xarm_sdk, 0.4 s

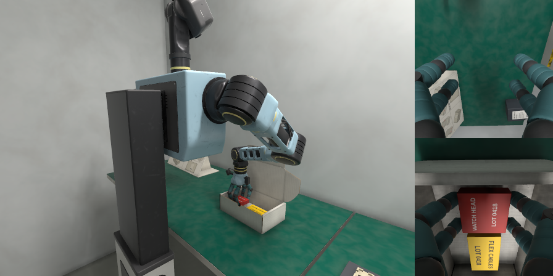R 384 52 867, -1 -1 -100, 100 0 -1, 52, tips 19 -34 131, 19 35 131, -19 34 131, -19 -34 131. L 329 291 1172, 0 0 -100, -100 -1 0, 68, tips 19 42 131, 19 -42 131, -19 -42 131, -19 42 131. Base. Camera -303 -573 1337, 61 77 -19, 78 -62 -2
right.set_servo_cartesian([384.0, 51.8, 866.7, -179.6, 0.3, 89.9])
right.set_gripper_position(396)
right.move_thumb(18.5, -33.6, 130.7)
right.move_index(18.6, 34.7, 130.9)
right.move_middle(-18.6, 34.3, 131.0)
right.move_ring(-18.6, -33.9, 131.1)
left.set_servo_cartesian([329.2, 290.7, 1171.8, 179.8, -0.1, -89.7])
left.set_gripper_position(515)
left.move_thumb(18.6, 42.1, 131.1)
left.move_index(18.6, -41.8, 131.2)
left.move_middle(-18.6, -41.7, 131.1)
left.move_ring(-18.6, 41.9, 130.9)
base.move(0.0, 0.0, 0.0)

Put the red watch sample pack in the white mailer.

right.set_servo_cartesian([384.1, 51.7, 840.2, -179.9, 0.1, 89.9])
right.set_gripper_position(288)
right.move_thumb(18.5, -29.6, 129.7)
right.move_index(18.6, 27.7, 129.9)
right.move_middle(-18.6, 27.3, 130.0)
right.move_ring(-18.6, -26.9, 130.1)
left.set_servo_cartesian([329.2, 290.7, 1171.7, 179.8, -0.1, -89.7])
left.set_gripper_position(513)
left.move_thumb(18.6, 42.0, 131.1)
left.move_index(18.6, -41.6, 131.3)
left.move_middle(-18.6, -41.6, 131.1)
left.move_ring(-18.6, 42.1, 130.9)
base.move(0.1, -0.1, 0.0)
